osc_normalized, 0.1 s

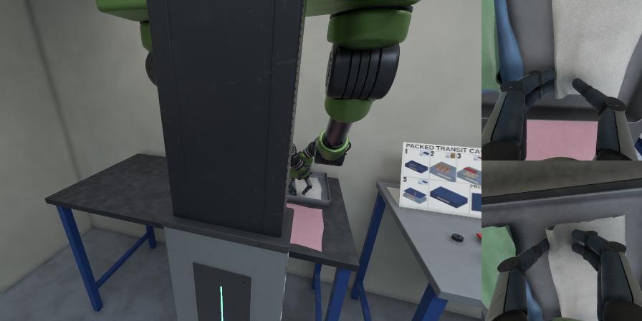R 728 -134 17, 22 7 -97, 2 -100 -7, 31, tips 0 -25 145, 12 23 147, -12 22 147. L 533 -132 17, 17 -3 -98, 0 -100 3, 28, tips 0 25 145, 12 -19 146, -12 -21 147. Base. Camera -477 -129 577, 89 26 -38, 28 -96 1

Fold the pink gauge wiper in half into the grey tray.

[0.004, 0.011, 0.000, 0.000, 0.000, 0.000, 0.46, 0.000, 0.000, 0.000, 0.000, 0.000, 0.000, 0.000, 0.000, 0.000, -0.001, 0.012, -0.002, 0.000, 0.000, 0.000, 0.46, 0.000, 0.000, 0.000, 0.000, 0.000, 0.000, 0.000, 0.000, 0.000, 0.000, 0.000, 0.000]
